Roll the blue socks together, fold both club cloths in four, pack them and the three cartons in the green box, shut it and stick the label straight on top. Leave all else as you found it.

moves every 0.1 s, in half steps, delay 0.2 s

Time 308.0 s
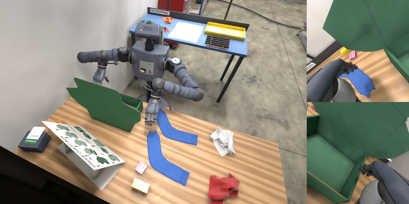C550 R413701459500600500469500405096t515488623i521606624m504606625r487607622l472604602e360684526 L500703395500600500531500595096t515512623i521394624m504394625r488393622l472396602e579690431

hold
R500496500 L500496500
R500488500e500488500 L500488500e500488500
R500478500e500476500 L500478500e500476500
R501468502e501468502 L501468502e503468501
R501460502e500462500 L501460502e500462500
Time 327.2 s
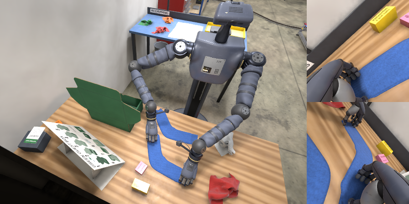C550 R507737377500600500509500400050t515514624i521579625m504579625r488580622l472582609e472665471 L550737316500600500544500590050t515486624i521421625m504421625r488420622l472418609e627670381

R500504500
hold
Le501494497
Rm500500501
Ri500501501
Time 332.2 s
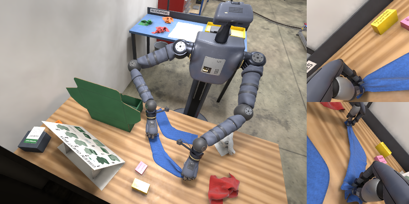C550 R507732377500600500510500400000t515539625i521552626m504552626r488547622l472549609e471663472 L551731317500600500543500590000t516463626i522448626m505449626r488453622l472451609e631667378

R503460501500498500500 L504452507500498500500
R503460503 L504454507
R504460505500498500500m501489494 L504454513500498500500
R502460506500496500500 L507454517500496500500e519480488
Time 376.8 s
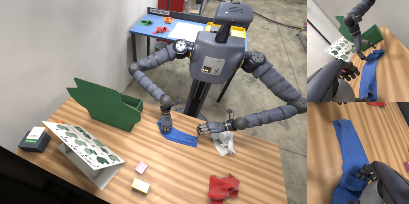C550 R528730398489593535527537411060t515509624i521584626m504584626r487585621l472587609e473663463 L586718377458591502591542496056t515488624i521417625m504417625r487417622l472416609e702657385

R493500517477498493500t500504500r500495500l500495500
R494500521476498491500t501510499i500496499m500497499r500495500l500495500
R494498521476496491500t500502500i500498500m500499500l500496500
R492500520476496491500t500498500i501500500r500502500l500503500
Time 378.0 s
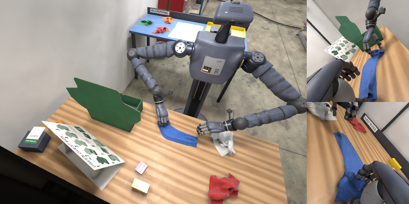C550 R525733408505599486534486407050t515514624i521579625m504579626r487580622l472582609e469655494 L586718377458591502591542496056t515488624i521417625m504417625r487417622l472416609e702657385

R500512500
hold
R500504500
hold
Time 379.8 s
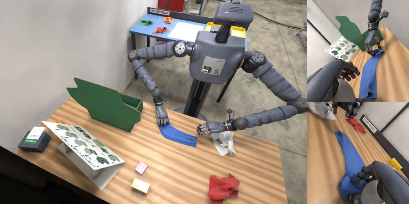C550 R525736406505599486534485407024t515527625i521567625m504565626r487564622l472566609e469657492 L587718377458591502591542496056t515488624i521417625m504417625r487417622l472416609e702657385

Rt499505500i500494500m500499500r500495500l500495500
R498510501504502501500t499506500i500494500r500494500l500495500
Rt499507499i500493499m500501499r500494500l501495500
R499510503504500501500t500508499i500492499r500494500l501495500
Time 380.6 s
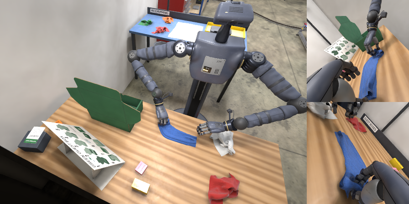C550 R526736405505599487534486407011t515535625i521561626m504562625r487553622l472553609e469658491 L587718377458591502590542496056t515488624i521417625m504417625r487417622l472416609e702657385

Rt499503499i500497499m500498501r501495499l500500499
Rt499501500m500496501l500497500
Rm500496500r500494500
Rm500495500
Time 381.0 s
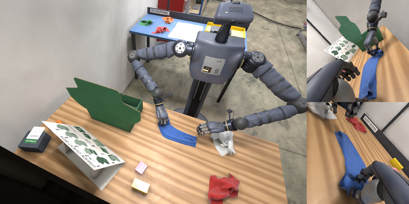C550 R526736405505599487534486407010t515536625i521561626m504561625r487552622l472553609e469658491 L587718377458591502590542496056t515488624i521417625m504417625r487417622l472416609e702657385

Rm500495500
Rt500503499m500495500
Rt501517495i499492498m501497499r501504499l500506500
R499506503507500502500t503530488i499485494m501493496
R498500501512502505500t499503499i500496499m500498499r501498499l500499500
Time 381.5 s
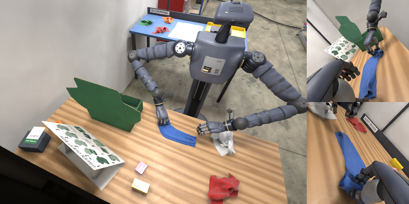C550 R526736405505599487534486407010t515534625i521560626m503558626r487549622l472549609e469658491 L587718377458591502590542496056t515488624i521417625m504417625r487417622l472416609e702657385

R499492498514502506500t501515495i500492497m500494498r500500499l500501500
R501484497516500505500t503527487i499485494m500491496r500499500
R503480495519498507500t504538481i499480492m501488495e496490468
R503478491521498508500t504537481
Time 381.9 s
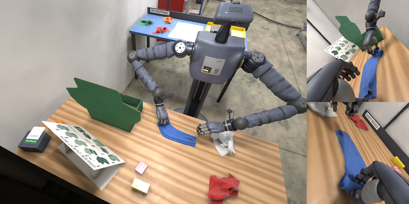C550 R525735405501600495534495406007t516536625i521559625m504557625r488551622l472552609e469657487 L586718377458591502591542496056t515488624i521417625m504417625r487417622l472416609e702657385

R506478486524498509500i498481492
R508480485524498509500t499508498i497497499m500498499
R507482483524498509500t501522492i497491497m500495498
R507484483526498508500t503534484i498483493m501491496
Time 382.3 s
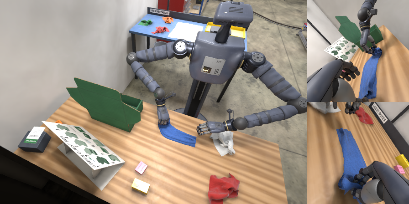C550 R526730404495599511535512407005t516537625i522558625m504557625r487552622l472554609e469657478 L586718377458591502591542496056t515488624i521417625m504417625r487417622l472416609e702657385

R508488480526498510500t504539480i499480492m501490495
R507492477525498511500t504538480i499480491
R509494476525500511500
R508494479524500509500t500515495i497494498m500497499
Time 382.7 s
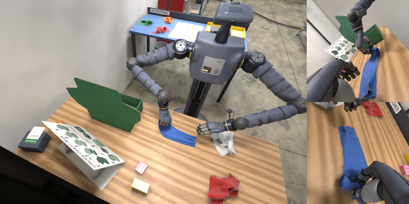C550 R527727400488595530535532412005t516538625i523558625m504557625r487552622l472554609e472659464 L586718377458591502591542496056t515488624i521417625m504417625r487417622l472416609e702657385

R507494483520498508500t502528488i497487495m500494497
R505496488514498506500t504539480i497481492m500490496
hold
hold
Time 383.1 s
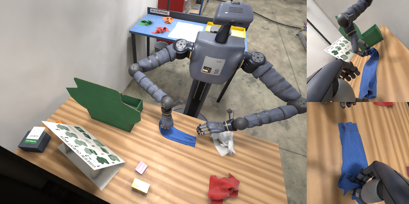C550 R529726397482588544533547418006t516537625i522558625m504557625r487552622l472554609e475660454 L586718377458591502591542496056t515488624i521417625m504417625r487417622l472416609e702657385

hold
R500500500i501479491l500499500
hold
hold
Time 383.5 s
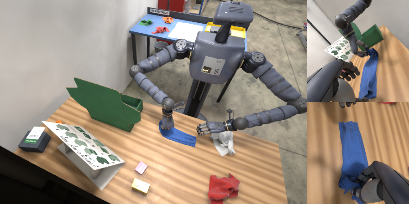C550 R529725396481587546533550420004t515538625i518559625m503556625r487552622l472554609e476660452 L586718377458591502591542496056t515488624i521417625m504417625r487417622l472416609e702657385

Rt505538480
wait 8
R503502495505498503500
R505504490510496505500
R510504484513496506500
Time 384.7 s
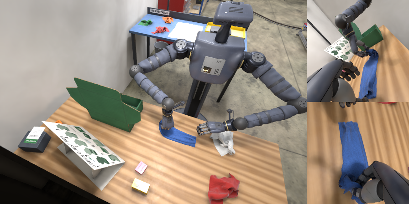C550 R529725396481586547533550420004t515539625i516559625m503556625r487552622l472553609e477660451 L586718377458591502591542496056t515488624i521417625m504417625r487417622l472416609e702657385

R511506482517494507500
R510506480520492508500
R510506480518492509500
R510508480516492510500
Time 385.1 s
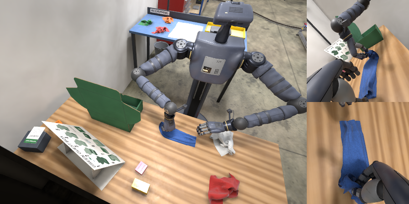C550 R530726393475579555533561428004t515539625i516559625m503556625r487552622l472553609e482661441 L586718377458591502591542496056t515488624i521417625m504417625r487417622l472416609e702657385

R513510481515492508500
R513510483513494506500
R512510484508494506500
R512510486506492504500
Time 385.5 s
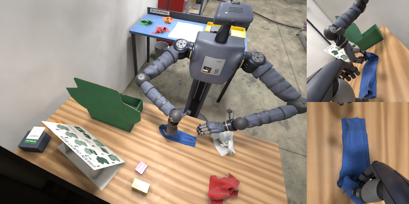C550 R533728389467570563533571438004t515539625i516559625m503556625r488552622l472553609e490663432 L586718377458591502591542496056t515488624i521417625m504417625r487417622l472416609e702657385

R512510486508492504500
R509508489506494504500
R506506492503496503500
R503504495
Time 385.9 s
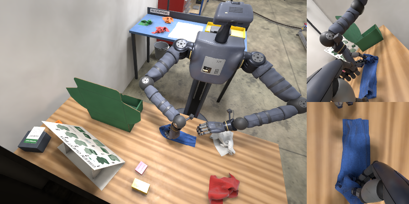C550 R535730386461565565534576444003t516539625i516559625m503556625r488552622l472553609e496664427 L586718377458591502591542496056t515488624i521417625m504417625r487417622l472416609e702657385

hold
hold
hold
hold
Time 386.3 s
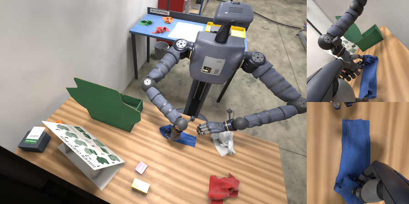C550 R535731385459564565534576445003t516539625i516559625m503556625r488552622l472553609e497664426 L586718377458591502591542496056t515488624i521417625m504417625r487417622l472416609e702657385

R500500500497498499500t503533484i504482493m502494497r500502500l499503501
R501498502494498496500t501509495i504497498m501508500r500509501l498513502
R501496502489498493500t499480500i503518500m501520500r500526501l500526501
R500496500486498490500t498471499i501524500m500524500r500529500l500525500
R500496500486498490500t498466499i501526499m500519500l501517499
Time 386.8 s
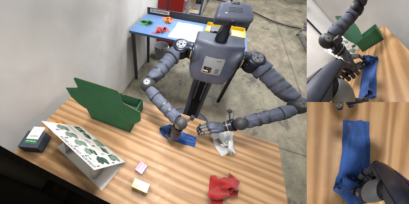C550 R536731385460569561537573442010t517538624i520562625m504564625r487561623l470565611e494664428 L586718377458591502591542496056t515488624i521417625m504417625r487417622l472416609e702657385

R501496502486498490500t499481499i501513500m500512500r500512498l501511498
R501498502484498490500t500494500i500503500
R498498501484498490500
R500496500486498490500t500502500
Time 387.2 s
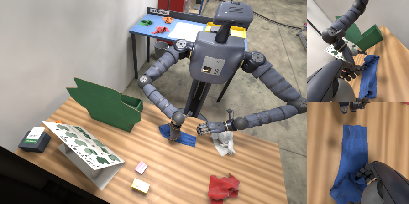C550 R536730384465578552543563435063t515507624i521586625m504584625r487584622l472585610e489664433 L586718377458591502591542496056t515488624i521417625m504417625r487417622l472416609e702657385

R501496502486498488500e479494526
R501496502484498488500t500501500
R499496503484498490500
R499498503486498490500
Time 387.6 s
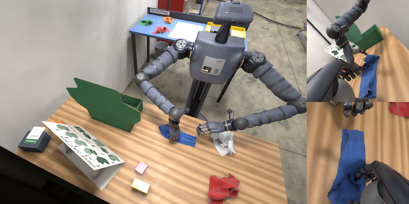C550 R536730384471586542549551429060t515509624i521584625m504585625r487585621l472586609e485663439 L586718377458591502591542496056t515488624i521417625m504417625r487417622l472416609e702657385

R500498500486498490500
R500498500489498493500
R501498502492498494500
hold
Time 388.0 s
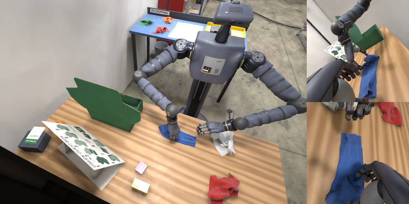C550 R536729384477592532554540426060t515509624i521584625m504585625r487585621l472586609e481664445 L586718377458591502591542496056t515488624i521417625m504417625r487417622l472416609e702657385

hold
hold
R498500501495502497500t500503500i500499500m500499500r500494500l500495500
R497502503490502495500t500508500i500496500m500498500
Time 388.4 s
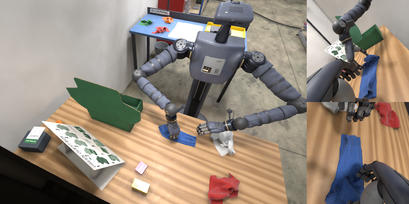C550 R536729384478593531555538425060t515509624i521584625m504585625r487585621l472586609e481664446 L586718377458591502591542496056t515488624i521417625m504417625r487417622l472416609e702657385

R494504506486504490500t500503500i500499500m500499500
R494504506483506487500t500499500r500503500l500504500
R494504506481506487500t500496500l501503500
R494506508479506488500l500503500
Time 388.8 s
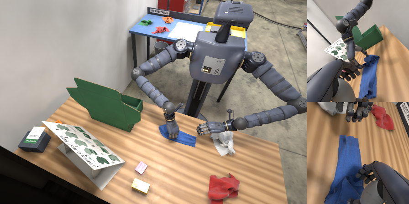C550 R536730384485597521554526420055t515513624i521583625m504583625r487580621l472582609e478664453 L586718377458591502591542496056t515488624i521417625m504417625r487417622l472416609e702657385

R493506511479506488500l500501500
R490504514481506487500l500501500
R487504519484506488500
R488504521484506490500
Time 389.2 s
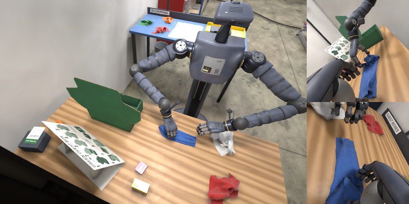C550 R534731386495600507552508415058t515511624i521583625m504583625r487584621l472586609e474665464 L586718377458591502591542496056t515488624i521417625m504417625r487417622l472416609e702657385

R488502521485506492500
R487502519485506492500
R487502519485506492500
R486502521487506492500
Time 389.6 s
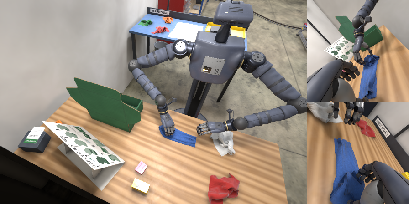C550 R532732390502600495548494413058t515510624i521583625m504583625r487584621l472586609e471664474 L586718377458591502591542496056t515488624i521417625m504417625r487417622l472416609e702657385

R486504521487506492500
R488506521485504492500
R492510515485504492500
R495514512489502493500
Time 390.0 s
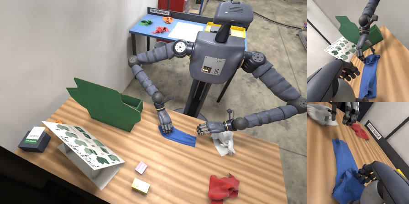C550 R529732394507599485544484412058t515510624i521583625m504583625r487584621l472586609e470662482 L586718377458591502591542496056t515488624i521417625m504417625r487417622l472416609e702657385

R496514508492500496500
R497512505495500497500
R499508503
hold
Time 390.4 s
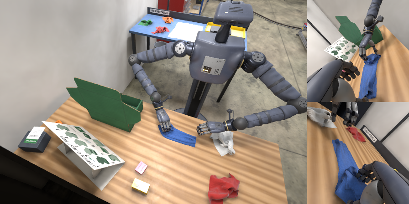C550 R528735396511597477543474413058t515511624i521583625m504583625r487584621l472586609e471663488 L586718377458591502591542496056t515488624i521417625m504417625r487417622l472416609e702657385

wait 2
Rt500504500i500496500m500496500r500496500l500496500
Rt500505500i500495500m500495500r500495500l500495500
R499504498501500502500t500505500m500495500r500495500l500495500
Rt500504500i500495500m500495500r500495500l500495500
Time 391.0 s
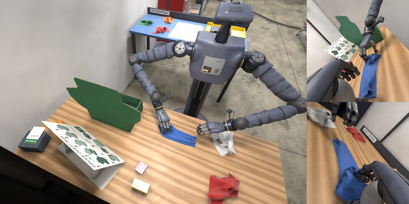C550 R528735396511597477543474413052t515513624i521580625m504581625r487581621l473582609e471663488 L586718377458591502591542496056t515488624i521417625m504417625r487417622l472416609e702657385

R501502497502500499500t500504500i500495500m500495500r500495500l500495500
R501502497502500499500i500495500m500495500r500495500l500495500
Rt500504500i500495500m500495500r500495500l500495500
R500502500501500502500t500504500i500495500m500495500r500495500l500495500
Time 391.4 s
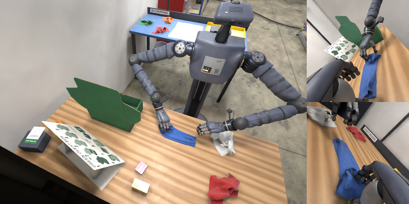C550 R528736396511597478543476413043t515517624i521575625m504575625r487575621l472576609e471663487 L586718377458591502591542496056t515488624i521417625m504417625r487417622l472416609e702657385

Rt500504500i500495500m500495500r500495500l500495500
R500502500t500504500i500494500m500495500r500495500l500495500
R499504498502500499500t500504500i500494500m500495500r500495500l500495500
Rt500505500i500494500m500495500r500495500l500495500
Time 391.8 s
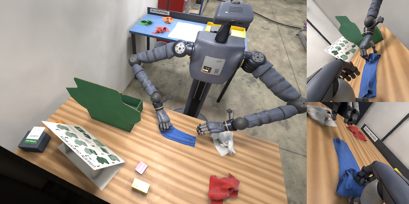C550 R528736396510597479543476413034t515520624i521569626m504570625r487569621l472570609e471663487 L586718377458591502591542496056t515488624i521417625m504417625r487417622l472416609e702657385

R502504499503500501500i500494500m500494500r500495500l500495500
Rt500505500i500493500m500494500r500495500l500495500
Rt500505500i500493500m500494500r500495500l500495500
R500504500503500501500t500506500i500492499m500494499r500495500l500495500
